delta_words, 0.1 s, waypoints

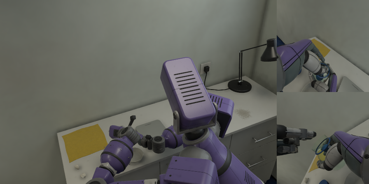R -177 956 983, -96 19 -19, -21 -13 97, 30, tips 15 22 123, 20 73 124, 5 62 124, -13 68 120. L -149 881 978, 22 64 74, 97 -5 -24, 9, tips 15 -29 125, 15 -63 126, 7 -44 74, -10 -40 66. Camera 1078, -4 56 83, 100 7 0

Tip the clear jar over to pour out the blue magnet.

R right 2 up 4 away 3 tipaway 7 tipright 3 close 15t503529493i499487498m500491496r500495499 L left 3 up 3 near 8 tipaway 5 ccw 1 tipright 5 close 7t500496499i500504499m500500500r500499499
